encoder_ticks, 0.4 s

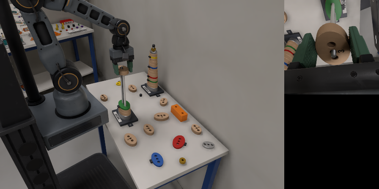R joints 11 -18 139 -7 59 -85, 299 -64 288, -2 -10 -100, -98 22 0, 54. Torso joints 476. Base. Camera -155 -781 723, 51 65 -56, 79 -62 0
2172,1847,3629,1974,2717,1082,54,476,0,0,2048

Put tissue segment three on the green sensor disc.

2024,1901,3649,1758,2742,1354,53,476,0,0,2048
